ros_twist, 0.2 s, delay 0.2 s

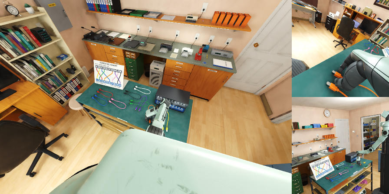R 125 -482 880, -4 17 -98, 97 26 0, 11, tips 19 35 149, 21 78 150, 8 53 89, -13 49 80. Base. Head -74 52. Camera 51 -72 1796, 17 -59 -79, -96 -28 0

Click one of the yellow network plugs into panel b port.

twist: {linear: {x: -0.002, y: -0.003, z: -0.009}, angular: {x: 0.00, y: 0.00, z: 0.00}}
gripper: {position: 0.012}
thumb: {thumb_x: 0.000, thumb_y: 0.000, thumb_z: 0.000}
index: {index_x: 0.000, index_y: 0.000, index_z: 0.000}
middle: {middle_x: 0.000, middle_y: 0.000, middle_z: 0.000}
ring: {ring_x: 0.000, ring_y: 0.000, ring_z: 0.000}
cmd_vel: {linear: {x: 0.000, y: 0.000}, angular: {z: 0.00}}
head: {pan: 0.00, tilt: 0.00}
